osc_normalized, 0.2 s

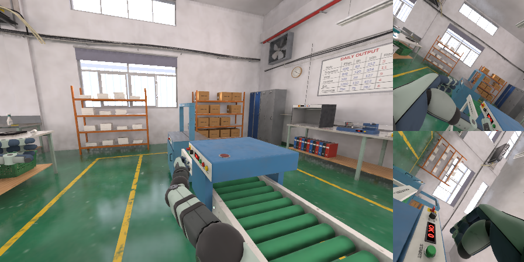R 810 -181 992, 64 -76 -10, 73 57 39, 0, tips 18 37 68, 14 40 105, 5 36 63, -8 34 55. L 481 202 1188, 49 -87 -4, -87 -49 -8, 81, tips 13 10 103, 18 -89 104, 3 -89 105, -11 -90 102. Camera 144 -25 1268, 94 -28 -17, -29 -96 0

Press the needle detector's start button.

[-0.131, 0.147, 0.052, 0.000, 0.000, 0.000, 1.00, 0.000, 0.000, 0.000, 0.000, 0.000, 0.000, 0.000, 0.000, 0.000, 0.000, 0.000, 0.000, 0.000, 0.000, 0.000, 0.000, 0.000, 0.000, -1.00, 0.000, 0.000, 0.000, 0.000, 0.000, 0.000, 0.000, 0.000, 0.000, 0.000, 0.000, 0.000]
